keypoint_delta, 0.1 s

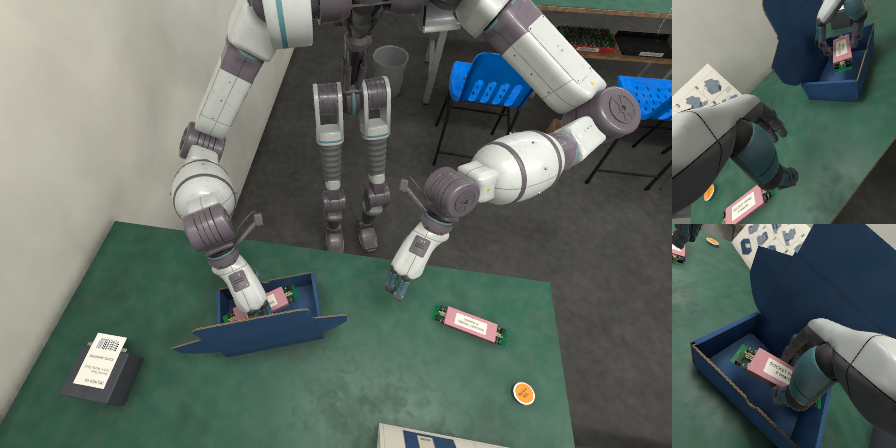R -203 837 258, 0 100 -1, 44 -1 -90, 43, tips 22 28 152, 29 91 154, 6 92 154. L 150 799 319, 1 100 -1, 51 0 86, 61, tips 22 -17 153, 30 -99 154, 6 -99 154. Base. Camera 930, -2 86 50, 100 2 0

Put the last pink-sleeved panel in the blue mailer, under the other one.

R455479498502500486502500519t502527493i500483496m500490498 L547513481503501512496501486t500506500i500494500m500494500 B500500500
